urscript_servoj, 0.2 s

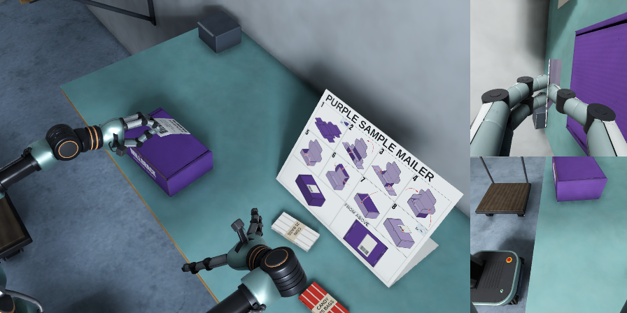R joints 22 14 78 70 -101 5, 522 -143 157, -4 83 -56, 100 6 1, 126, tips 0 -102 126, 12 101 130, -12 102 129. L joints -12 5 112 16 -28 -7, 571 228 173, 94 -12 -31, -31 -3 -95, 0, tips 0 6 145, 12 -7 146, -12 -7 146. Torso joints 851. Base. Camera 198 -635 1150, 38 51 -77, 80 -60 0
servoj([0.3862, 0.2372, 1.3548, 1.2141, -1.7544, 0.0804]) # right
rq_move(0) # right
set_thumb([0.000, -0.102, 0.126]) # right
set_index([0.012, 0.101, 0.130]) # right
set_middle([-0.012, 0.102, 0.129]) # right
servoj([-0.2115, 0.0839, 1.9514, 0.2784, -0.4851, -0.1298]) # left
rq_move(255) # left
set_thumb([0.000, 0.006, 0.145]) # left
set_index([0.012, -0.007, 0.146]) # left
set_middle([-0.012, -0.007, 0.146]) # left
set_torso([0.851])
set_base([0.000, 0.000, 0.0000])

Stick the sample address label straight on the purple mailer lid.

servoj([0.3866, 0.2374, 1.3540, 1.2141, -1.7544, 0.0800]) # right
set_index([0.012, 0.102, 0.129]) # right
set_thumb([0.000, -0.007, 0.139]) # left
set_index([0.012, 0.004, 0.141]) # left
set_middle([-0.012, 0.005, 0.141]) # left
set_base([0.000, 0.000, -0.0001])
